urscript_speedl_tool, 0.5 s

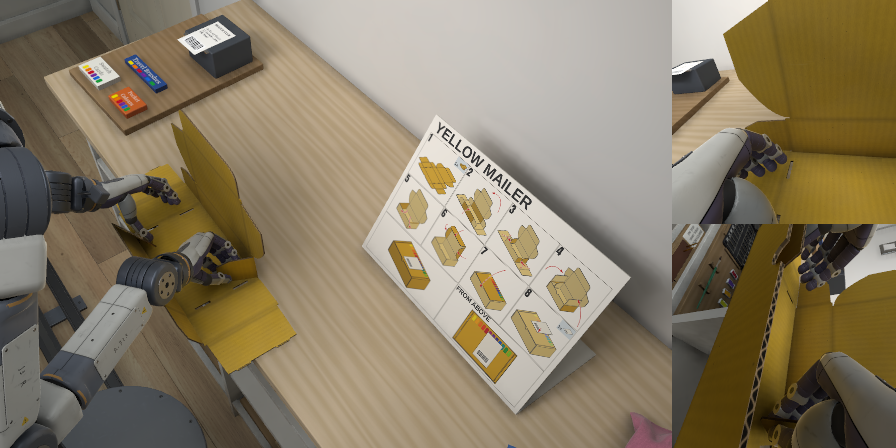R -206 1024 738, 60 78 15, -20 -4 98, 0, tips 13 34 123, 21 46 124, 3 46 124, -12 46 122, -27 47 108. L -341 1010 859, 48 87 -9, -42 14 -90, 76, tips 15 -2 124, 21 -93 125, 4 -93 125, -12 -94 122, -28 -95 107. Base. Camera 1907, 0 77 64, 100 0 0

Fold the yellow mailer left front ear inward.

speedl(in_tool([0.000, 0.000, 0.000, 0.00, 0.00, 0.00]), a=5) # right
rq_move(255) # right
set_thumb([0.000, 0.000, 0.000]) # right
set_index([0.000, 0.000, 0.000]) # right
set_middle([0.000, 0.000, 0.000]) # right
set_ring([0.000, 0.000, 0.000]) # right
set_little([0.000, 0.000, 0.000]) # right
speedl(in_tool([-0.033, -0.103, -0.032, 0.00, 0.00, 0.00]), a=5) # left
rq_move(48) # left
set_thumb([-0.002, 0.002, 0.000]) # left
set_index([0.000, 0.000, 0.000]) # left
set_middle([0.000, 0.000, 0.000]) # left
set_ring([0.000, 0.000, 0.000]) # left
set_little([0.000, 0.000, 0.000]) # left
set_base([0.000, 0.000, 0.000])
